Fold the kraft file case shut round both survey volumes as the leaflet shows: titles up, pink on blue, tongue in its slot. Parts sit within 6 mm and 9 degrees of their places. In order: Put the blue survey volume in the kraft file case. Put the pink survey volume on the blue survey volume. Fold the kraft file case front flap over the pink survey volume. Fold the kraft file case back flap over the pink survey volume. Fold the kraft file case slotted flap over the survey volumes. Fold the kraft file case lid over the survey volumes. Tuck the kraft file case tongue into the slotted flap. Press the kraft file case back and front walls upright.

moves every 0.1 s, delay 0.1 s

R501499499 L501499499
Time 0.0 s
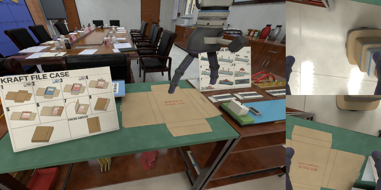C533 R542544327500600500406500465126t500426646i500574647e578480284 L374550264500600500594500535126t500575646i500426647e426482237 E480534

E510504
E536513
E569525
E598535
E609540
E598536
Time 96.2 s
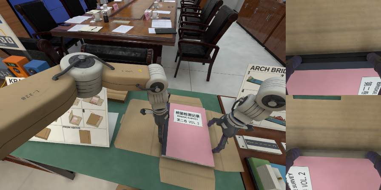C546 R584635312485599505479502402106t500439646i500562646e622540270 L528636322519598495521500598104t500562645i500441646e466548311 E513546

R503483494t500504500i500487500 L492485500t500495501i500513497
R497479487500503499500t500505500i500488496 L488478496500500501500t500495500i500512493
R490477478500507498500t500506500i500488491 L481471489500500502500t500494500i500513487
R479483466500514497500t500508500i500487485 L472468479500500504500t500492500i500505494e479473506
R467495457499521496500t500509498i500489488 L465470471501500505500t500491497i500504494
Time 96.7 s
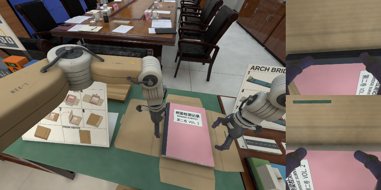C546 R584628307486599507474503404075t500448646i500540643e625536266 L523627320519598496522500598073t500551646i500462640e458543314 E513546

R459504450499526495500t500509494i500496493e480503520 L461471466501500506500t500490493i500501497e480460502
R456508448499528495500t500509491i500497497e465504531 L458471464500500507500t500491490e482458499
R457507449499528495500t500511488i500498499e447498539 L458471464500500508500t500495493e486457495
R456508449499528495500t500511489e426492543 L459470464500500507500t500497495e487461492
R460507453499526495500t500510496i500494498e416492537 L463473467500500507500t500498497
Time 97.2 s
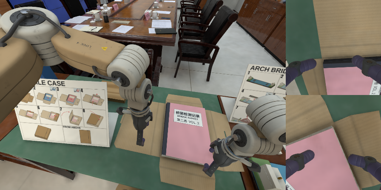C546 R565629284498599510436507423049t500463637i500530631e613536277 L505612304510599499522499598055t500537637i500466633e448525315 E513546

R468505461498522496500t500508502i500482493e426498523 L469478472500500506500t500495499i500506499
R479503473499515497500t500496503i500500501e452502511 L479485481t500490500i500517495
R491502487499507499500t500497497i500505502e481503503 L491494491499500503500t500500499i500499500e496497498
R498499496t500500496i500508504 L498497497t500503498e502498500
Rt500502497i500504501
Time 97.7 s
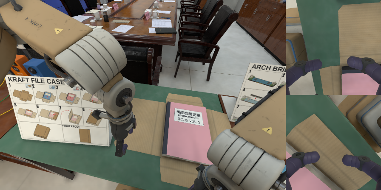C546 R553630267508599508416511447037t500469633i500523630e582532288 L492602293503600500522499598037t500529635i500476631e444513312 E513546

hold
R503504497499500500500
R510514492498498499500
R512521491498498499500
R508523494
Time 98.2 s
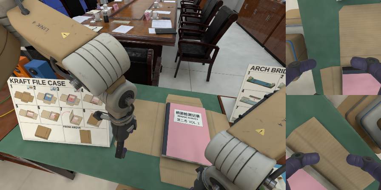C546 R554635266508599507416510446039t500471630i500527631e584537288 L492604293502600499522500598052t500534633i500466633e445514312 E513546

R502518497
R500511498
R499505499
hold
R500499499500500500500i500501500
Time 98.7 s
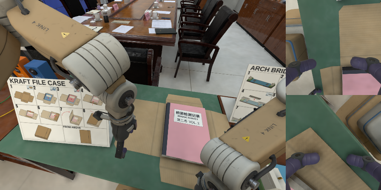C546 R556643265508600506417510445039t500471630i500527630e586545287 L492603293502600499522500598052t500534633i500466633e445514312 E513546

R500499499
hold
hold
R500499502i500501501
R500499506
R501499507
